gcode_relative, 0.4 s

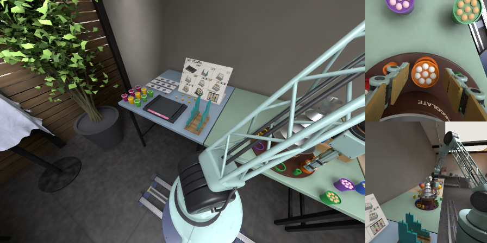R -413 -437 839, 0 0 -100, 53 85 0, 68. Base. Camera 21 142 1443, 35 -59 -73, -86 -51 0

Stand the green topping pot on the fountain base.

G91 G1 X-29.5 Y44.0 Z23.0 A-0.2 B0.2 C-12.3 S68.1
